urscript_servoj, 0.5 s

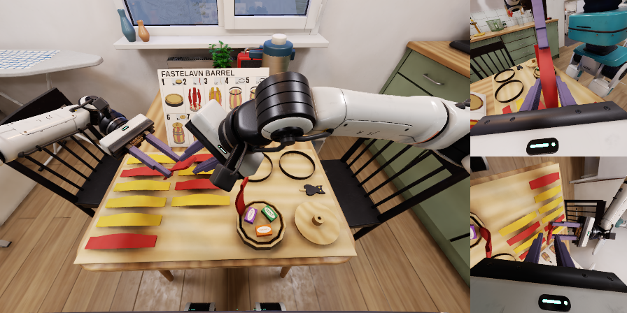R joints 84 24 -79 122 -115 66 -52, 402 97 237, 31 59 -75, 35 66 67, 30. L joints 75 46 -89 65 -29 93 -106, 440 165 174, -44 -82 -37, -88 47 0, 38. Torso joints 329. Base. Head 0 49. Camera 148 0 545, 66 0 -75, 0 -100 0
servoj([1.4641, 0.4240, -1.3747, 2.1285, -2.0007, 1.1541, -0.9037]) # right
rq_move(195) # right
servoj([1.3052, 0.8071, -1.5543, 1.1274, -0.5039, 1.6296, -1.8517]) # left
rq_move(180) # left
set_torso([0.329])
set_base([0.000, 0.000, 0.0000])
set_head([-0.0019, 0.8500])

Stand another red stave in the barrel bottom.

servoj([1.4528, 0.4090, -1.3892, 2.1165, -2.0344, 1.1461, -0.8997]) # right
rq_move(255) # right
servoj([1.3066, 0.8085, -1.5537, 1.1289, -0.5034, 1.6296, -1.8496]) # left
rq_move(200) # left
set_base([0.000, 0.000, 0.0001])
set_head([-0.0045, 0.8496])
